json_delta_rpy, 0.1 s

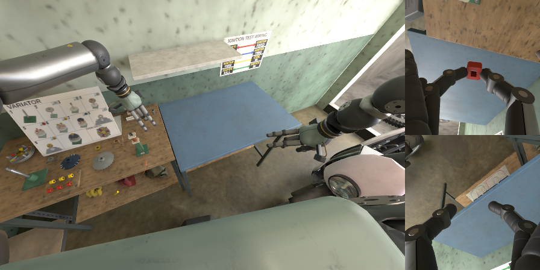R 349 -421 1051, 20 9 -97, 35 92 16, 46, tips 0 -32 145, 23 103 129, 0 31 147, -23 103 129. L 656 187 1031, 4 -21 -98, 93 36 -5, 16, tips 0 19 144, 23 -87 142, 0 -14 147, -23 -78 145. Base. Head -10 53. Camera 128 -15 1516, 59 -11 -80, -18 -98 0

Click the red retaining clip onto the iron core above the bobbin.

{"left": {"position": {"x": -7.7, "y": 10.7, "z": 0.1}, "rotation": {"roll": -0.2, "pitch": 0.1, "yaw": -1.1}, "grip": 0.01}}
